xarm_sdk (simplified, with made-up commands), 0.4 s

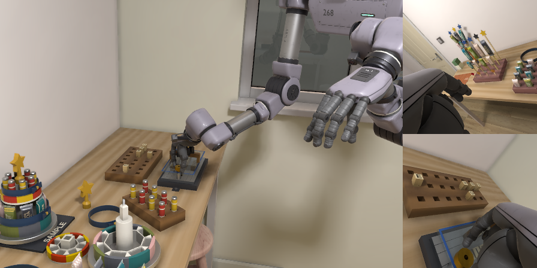R 367 -371 74, 0 -5 -100, -15 -99 5, 19, tips 15 23 124, 22 69 126, 5 44 66, -12 42 58, -27 38 53. L 439 260 394, 17 0 -99, -99 0 -17, 96, tips 15 12 123, 26 -105 124, 5 -106 125, -16 -106 122, -40 -102 103. Base. Camera 1025 656 620, -55 -76 -33, -82 57 5
right.set_servo_cartesian([367.1, -371.4, 73.9, 177.2, -0.4, -8.8])
right.set_gripper_position(165)
right.move_thumb(14.7, 23.1, 124.2)
right.move_index(22.4, 68.9, 125.8)
right.move_middle(5.0, 44.5, 66.4)
right.move_ring(-11.6, 41.5, 58.3)
right.move_little(-27.3, 38.4, 53.2)
left.set_servo_cartesian([439.4, 260.3, 394.0, -170.3, 0.0, -89.9])
left.set_gripper_position(850)
left.move_thumb(15.0, 12.0, 123.1)
left.move_index(25.9, -105.4, 124.4)
left.move_middle(5.0, -106.2, 125.3)
left.move_ring(-16.1, -106.3, 121.7)
left.move_little(-39.7, -102.0, 103.2)
base.move(0.0, 0.0, 0.0)

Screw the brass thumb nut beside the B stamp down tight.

right.set_servo_cartesian([368.1, -373.6, 73.9, 177.2, -1.0, 43.1])
right.set_gripper_position(157)
right.move_thumb(15.3, 24.2, 124.1)
right.move_index(22.1, 69.3, 125.9)
right.move_middle(5.0, 43.5, 73.1)
right.move_ring(-11.6, 39.9, 65.7)
right.move_little(-27.1, 37.6, 59.3)
left.set_servo_cartesian([439.4, 260.1, 394.1, -170.2, 0.0, -89.9])
base.move(-0.1, -0.1, 0.0)
